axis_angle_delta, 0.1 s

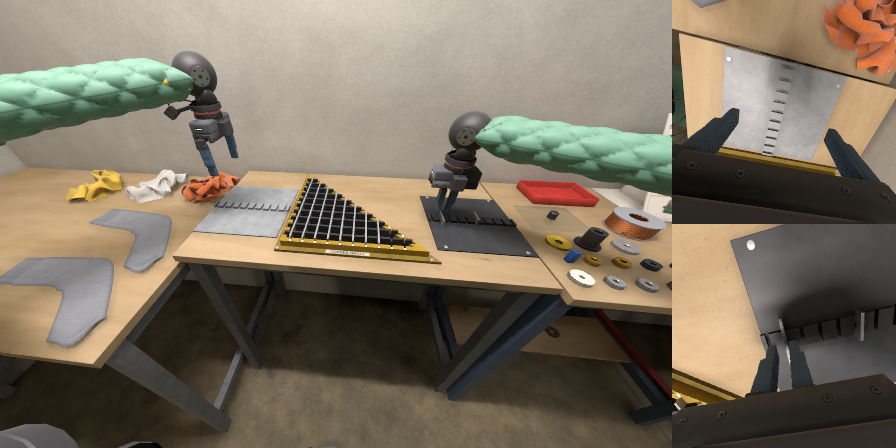R 708 -239 45, 0 0 -100, 0 -100 0, 15. L 716 392 148, 0 0 -100, 100 0 0, 110. Base. Head 6 39. Camera 147 10 414, 77 8 -63, 11 -99 0

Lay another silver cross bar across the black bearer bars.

right position: 0.2 -0.3 -0.2; rotation: -0.25 -0.95 -0.17 0.3
left position: 0.0 0.0 0.0; rotation: 0.99 -0.08 -0.07 0.1
base: 0.0 0.0 0.0
